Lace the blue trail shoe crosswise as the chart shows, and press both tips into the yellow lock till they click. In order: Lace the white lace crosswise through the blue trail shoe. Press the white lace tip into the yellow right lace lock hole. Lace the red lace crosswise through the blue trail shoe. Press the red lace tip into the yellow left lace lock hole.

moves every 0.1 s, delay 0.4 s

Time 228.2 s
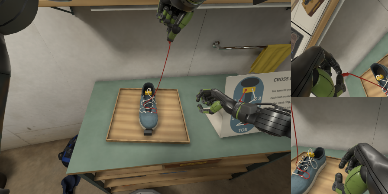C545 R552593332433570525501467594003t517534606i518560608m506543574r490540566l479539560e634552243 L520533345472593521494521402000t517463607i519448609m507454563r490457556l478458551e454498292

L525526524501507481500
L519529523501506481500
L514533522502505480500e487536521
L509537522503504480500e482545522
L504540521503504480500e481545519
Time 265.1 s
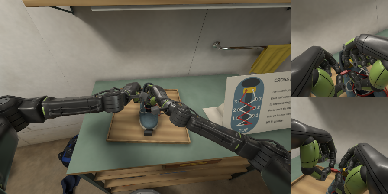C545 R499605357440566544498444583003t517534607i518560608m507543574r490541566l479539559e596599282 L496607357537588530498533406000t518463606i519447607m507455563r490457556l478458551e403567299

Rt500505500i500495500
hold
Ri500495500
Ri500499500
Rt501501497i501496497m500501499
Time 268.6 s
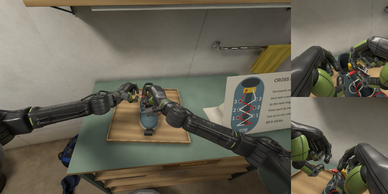C545 R499606359449569551496439579000t517537607i520553608m507546562r490544555l478542550e595598284 L492607359561574527496537407002t517466607i518440608m506457574r490460565l478461559e394573290

R506502502505503492500 L499502503502508484500
R505502503505502494500 L500502503502508484500
R503503503504502496500 L500503504502507485500
R501505502502501497500 L502508505502506486500
R500507502 L504512505502505488500
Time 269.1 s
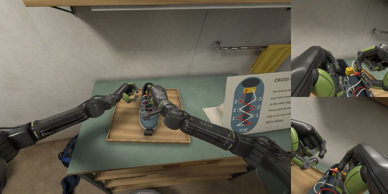C545 R503607361463570560491432573000t517537607i519553608m507546563r490544555l478542550e594598285 L492607362582554521496542409002t517466607i518440608m506457574r490460566l478461560e393585282

R500507502 L506515504501502493500
R500506502 L507515503
L505509502
L502503500500500500500
R500499499
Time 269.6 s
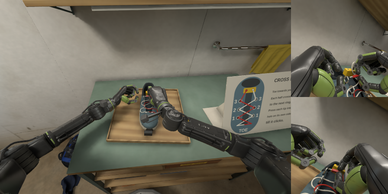C545 R504610363470570565487429570000t517537607i519553608m507546563r490544555l478542550e592600284 L493611364595528511496546411002t517466607i518440608m506457574r490460566l478461560e401600278

hold
hold
hold
L501498499
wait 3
R499499499
R498500500
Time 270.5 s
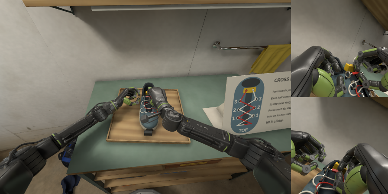C545 R504612364469570565488429570000t517537607i519553608m507546563r490544555l478542550e592601284 L495615365595528511497546411002t517466607i518440608m506457574r490460566l478461560e405603278

R496501500
R495501500
R495500499e496498504
R496500499
R496499500
R495500500
R495499499
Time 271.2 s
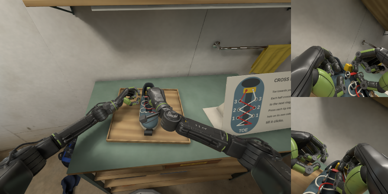C545 R502612364469570565488429570000t517537607i519553608m507546563r490544555l478542550e590601284 L495615365595528511497546411002t517466607i518440608m506457574r490460566l478461560e405603278

R496499499
R497499499
R498499499t502515491i503487492
Rt502516490i503486491
Rt503518488i504484489
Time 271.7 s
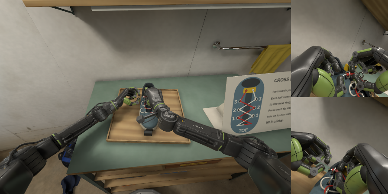C545 R500613365470570565488429570000t517537607i519553608m507546563r490544555l478542550e588601286 L495615365595528511497546411002t517466607i518440608m506457574r490460566l478461560e405603278

Rt503520487i504483488
Rt504523484i505480485 L501498499500499501500
L504498498500496502500
L506499498500494503500
L507499498499494503500
